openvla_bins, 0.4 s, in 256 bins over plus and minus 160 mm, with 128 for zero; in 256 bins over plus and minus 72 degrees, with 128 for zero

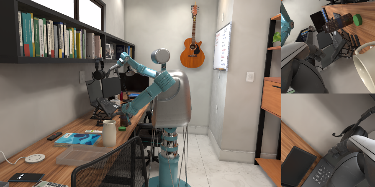R -249 -140 1922, -2 99 15, -99 -5 16, 96, tips 15 -12 123, 21 106 124, 4 106 125. L -184 134 1447, -88 27 40, -33 25 -91, 96, tips 15 22 118, 21 -116 118, 4 -117 120. Camera 1344, 2 -99 -15

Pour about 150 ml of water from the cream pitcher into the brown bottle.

128 128 128 128 128 128 255 128 128 128 128 128 128 128 128 128 157 184 122 122 140 142 255 128 128 128 128 128 128 128 128 128
